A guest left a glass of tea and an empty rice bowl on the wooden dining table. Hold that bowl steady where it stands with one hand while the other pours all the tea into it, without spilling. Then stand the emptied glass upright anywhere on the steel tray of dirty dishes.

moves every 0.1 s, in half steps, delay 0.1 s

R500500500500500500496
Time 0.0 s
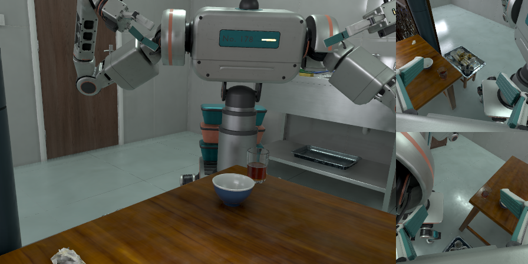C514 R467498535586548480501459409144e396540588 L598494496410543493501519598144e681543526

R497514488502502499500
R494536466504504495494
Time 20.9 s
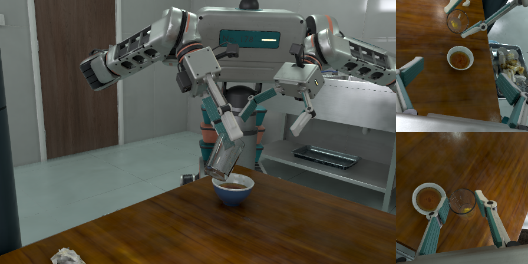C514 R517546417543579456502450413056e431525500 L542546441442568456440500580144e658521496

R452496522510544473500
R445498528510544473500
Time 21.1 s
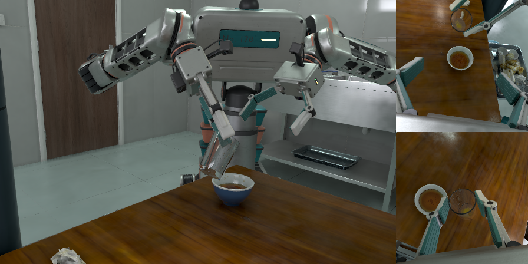C514 R514546418544577453487453412056e428528503 L542546441442568456440500580144e658521496

R438502537510542473500
R432508546510542473500
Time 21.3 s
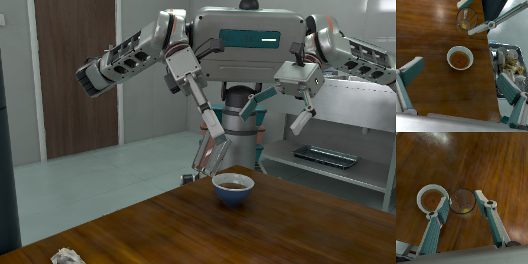C514 R511546419543575450477456413056e426529505 L542546441442568456440500580144e658521496

R424520555510542473500
R418530566509544476500
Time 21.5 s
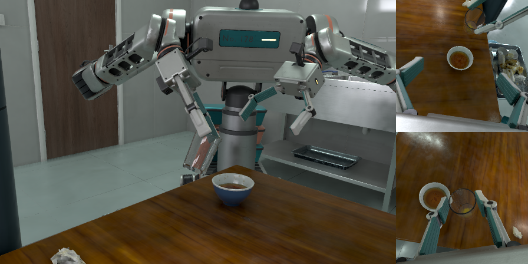C514 R506546423543573447464461416056e421532510 L542546441442568456440500580144e658521496

R413546576509542476500
R409558582507540477500e431544626
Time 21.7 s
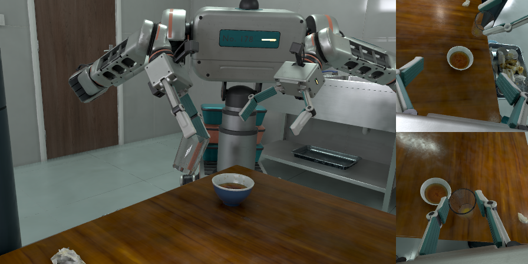C514 R499548428542572444451466420056e416535517 L542546441442568456440500580144e658521496

R410570587507536477500
R412576590505534481500
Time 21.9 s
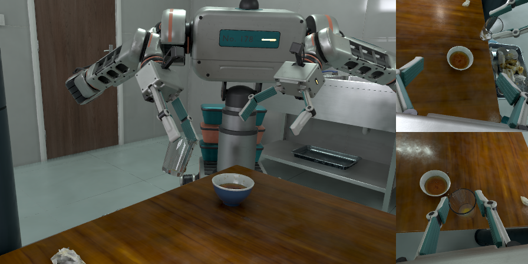C514 R490554436539570440438472427056e407541532 L542546441442568456440500580144e658521496

R417580592504530484500
R423582593505528485500
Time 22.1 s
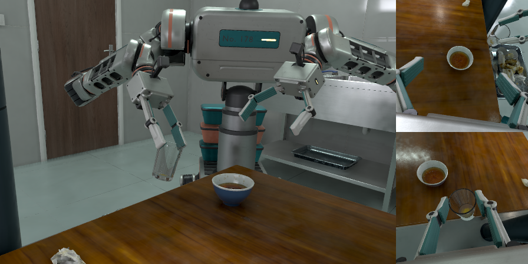C514 R485558441538568438431476431056e405542538 L542546441442568456440500580144e658521496

R426582591504524488500e449478640
R432580590504522488500e454464633
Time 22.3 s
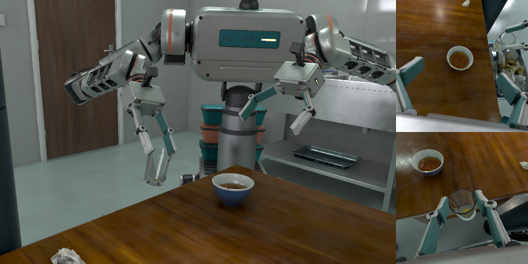C514 R478565448536567435425480437056e400542551 L542546441442568456440500580144e658521496

R438576586504520491500e461458621
R444572585504518491500
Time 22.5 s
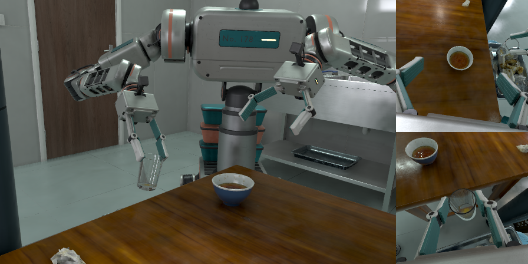C514 R473571455534567434420483442056e396540562 L542546441442568456440500580144e658521496

R447570586502518492500
R449570586502516492500e505492621
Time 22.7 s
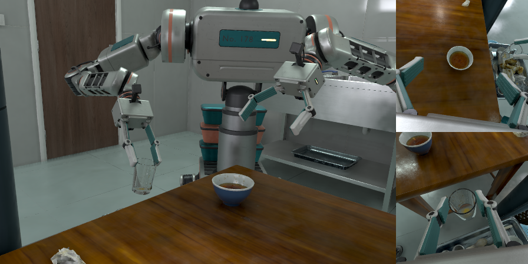C514 R468577462533566433417486446056e393537571 L542546441442568456440500580144e658521496

R449568586503516493500e529524637
R449572594503516493500e547534652
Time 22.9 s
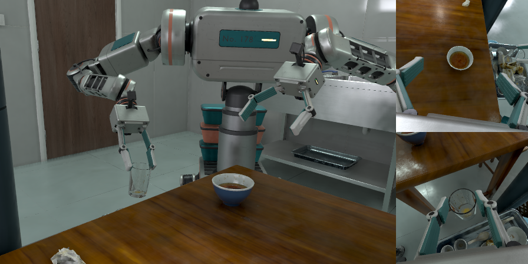C514 R464582468531566431414488450056e393535581 L542546441442568456440500580144e658521496

R445576603501518495500e558526659
R446580612501520495500e574520670
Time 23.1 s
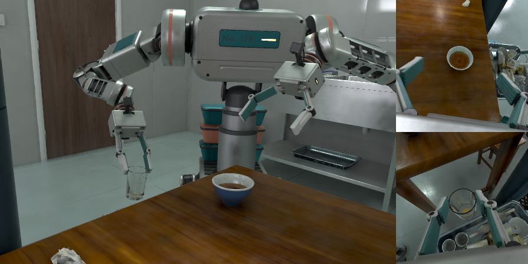C514 R459589477530565430412491454056e398539598 L542546441442568456440500580144e658521496

R447580618501520495500e597520673
R454580621501520495500e617520668
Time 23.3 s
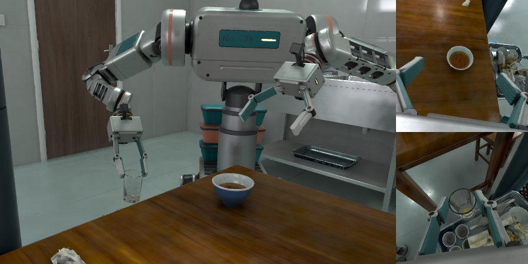C514 R456594484528565429410492457056e401540605 L542546441442569456440500580144e658521496

R459582622501518495500e620508654
R468582622501518495500e618496634
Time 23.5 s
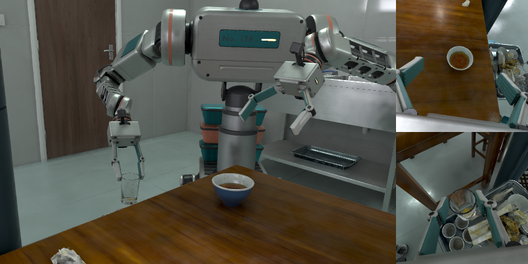C514 R452600493526565428408494462056e409542619 L542546441442568456440500580144e658521496

R474582620501518495500e597476612
R482584618501518495500e574464588
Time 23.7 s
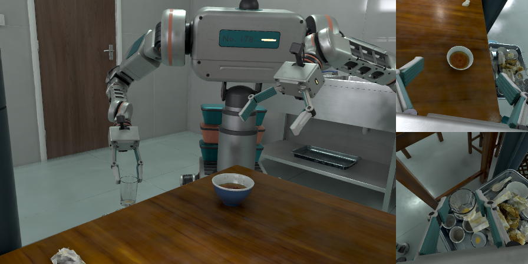C514 R450607503523564427406496466056e418542630 L542546441442569456440500580144e658521496

R490582611501516495500e553462564
R494576599502514496500e538466547 Le503498501
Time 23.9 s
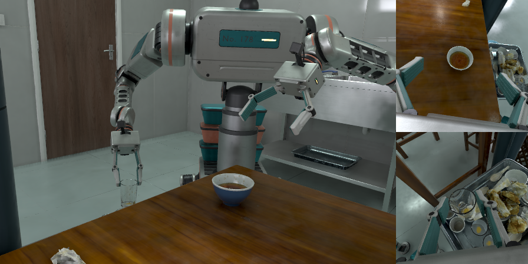C514 R448613512521564426404498471056e425539638 L542545441442568456440500580144e658521496

R497566581501512497500
R499544557502508499500
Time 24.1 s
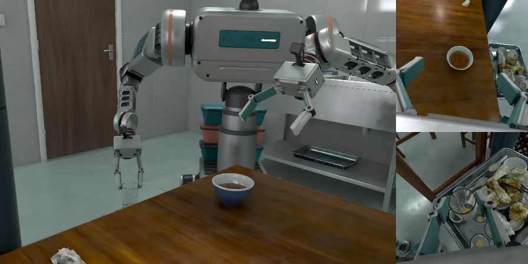C514 R447621522518564425403499476056e430535644 L542546441442569456440500580144e658520496

R500526535 L501500502
hold
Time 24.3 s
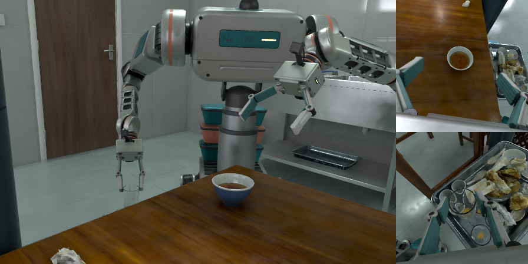C514 R447624526517564425402499478056e430535644 L542545441442568456440500580144e658520496

R500504504
hold
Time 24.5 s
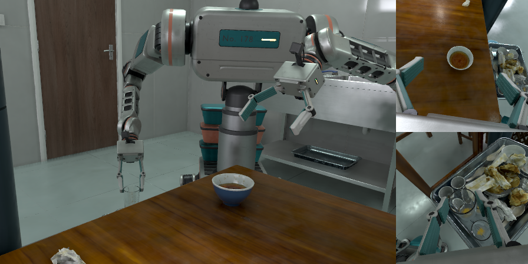C514 R447626528516564425402500479056e431534645 L542546441442569456440500580144e658520496

hold
hold
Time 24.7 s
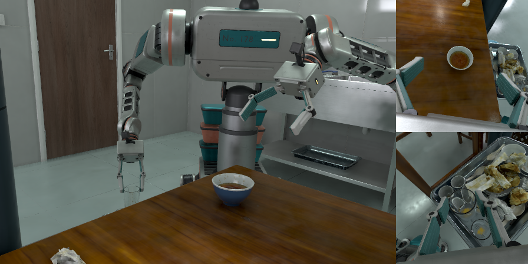C514 R447626528516564425402500479056e431534645 L542546441442568456440500580144e658520496

hold
hold
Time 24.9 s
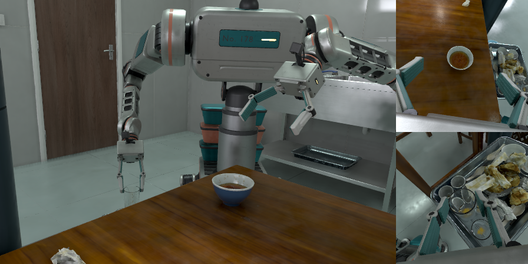C514 R447626528516565425402500479056e431534645 L542546441442568456440500580144e658520496

hold
hold
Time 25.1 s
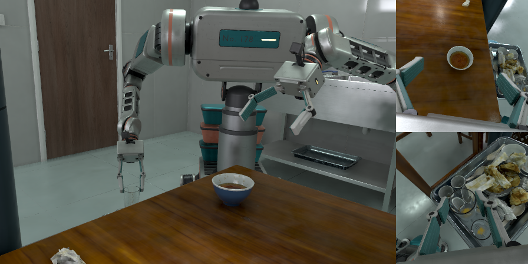C514 R447626528516564425402500479056e431534645 L542546441442568456440500580144e658520496

hold
hold
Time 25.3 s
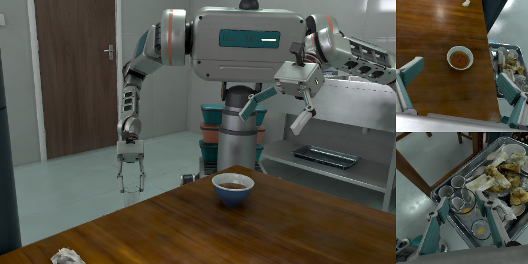C514 R447626528516564425402500479056e431534645 L542546441442568456440500580144e658520496

hold
hold
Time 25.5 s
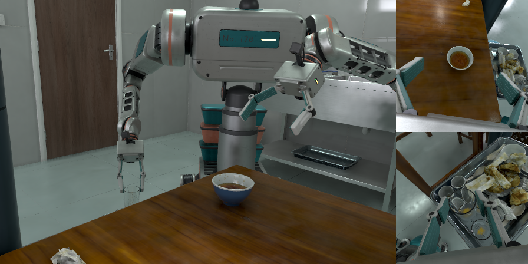C514 R447626528516564425402500479056e431534645 L542546441442568456440500580144e658520496

hold
hold
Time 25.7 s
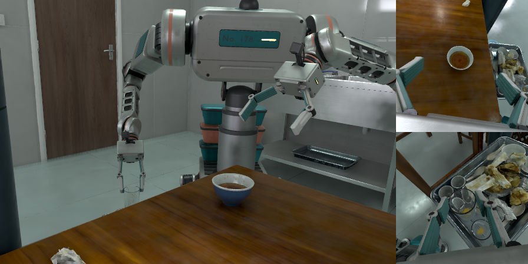C514 R447626528516564425402500479056e431534645 L542546441442568456440500580144e658520496

hold
hold
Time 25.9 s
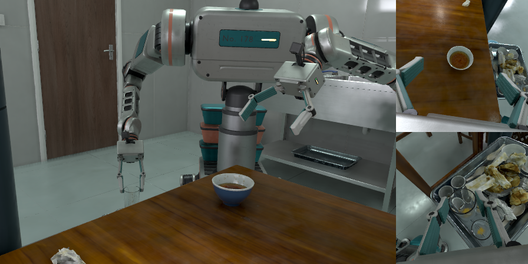C514 R447626528516564425402500479056e431534645 L542546441442568456440500580144e658520496

hold
hold
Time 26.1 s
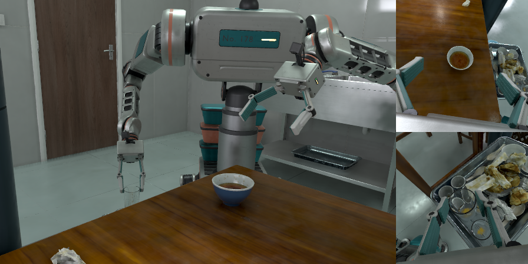C514 R447626528516564425402500479056e431534645 L542546441442568456440500580144e658520496

hold
hold
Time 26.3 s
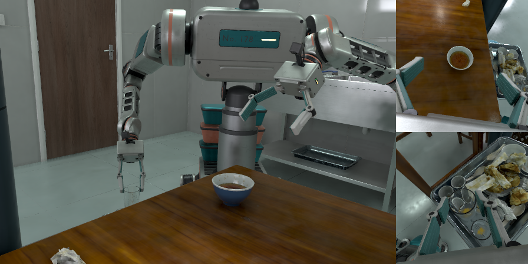C514 R447626528516564425402500479056e431534645 L542546441442568456440500580144e658520496

hold
hold
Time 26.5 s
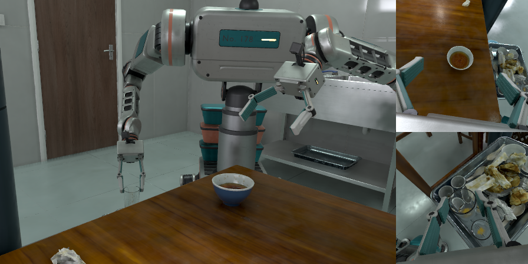C514 R447626528516564425402500479056e431534645 L542546441442568456440500580144e658520496

hold
hold
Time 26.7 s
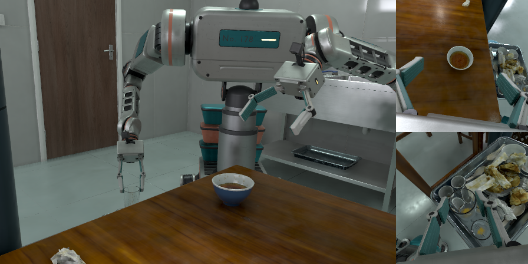C514 R447626528516564425402500479056e431534645 L542546441442568456440500580144e658520496

hold
hold
